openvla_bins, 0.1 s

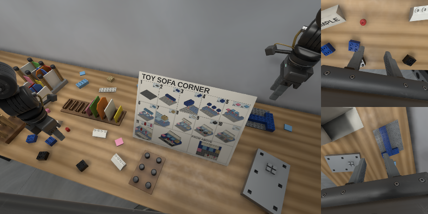R 409 -54 554, 0 62 79, 45 -70 55, 42. L -421 111 624, 1 62 78, 88 37 -30, 48. Base. Head 6 52. Camera 645, 0 -62 -79

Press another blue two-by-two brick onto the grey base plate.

128 128 128 128 128 128 96 114 131 133 128 128 129 110 128 128 128 128 128
